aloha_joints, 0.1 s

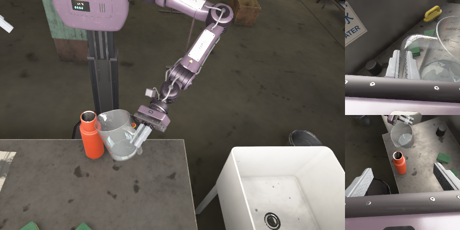R joints 122 67 -91 101 -69 45 -110, 496 -184 541, 17 72 -68, 97 -24 -1, 110. L joints 77 66 -103 103 4 -4 58, 638 177 288, 77 -54 -35, -64 -68 -36, 10. Torso joints 888. Camera 1054 153 944, -62 18 -76, 10 98 15
[1.347, 1.144, -1.802, 1.799, 0.063, -0.074, 1.006, 0.09, 2.124, 1.163, -1.591, 1.768, -1.213, 0.781, -1.915, 1.00, 0.888]

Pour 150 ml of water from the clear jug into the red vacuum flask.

[1.274, 1.205, -1.802, 1.833, 0.125, -0.107, 1.076, 0.00, 2.124, 1.164, -1.591, 1.769, -1.213, 0.781, -1.915, 1.00, 0.888]
